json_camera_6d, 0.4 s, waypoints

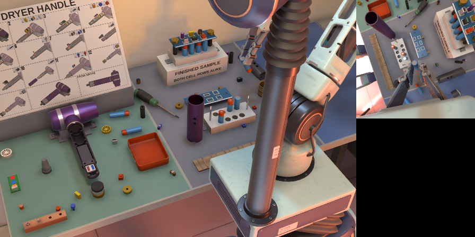R 215 -194 1578, -30 75 59, -30 -66 69, 16. Base. Camera 1125, 0 -73 -68
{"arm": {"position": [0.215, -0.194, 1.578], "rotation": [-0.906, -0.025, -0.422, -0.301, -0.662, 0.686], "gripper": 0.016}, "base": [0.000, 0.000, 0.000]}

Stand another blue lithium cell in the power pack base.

{"arm": {"position": [0.180, -0.093, 1.536], "rotation": [-0.788, -0.376, -0.487, -0.125, -0.678, 0.725], "gripper": 0.000}, "base": [0.000, 0.000, 0.000]}
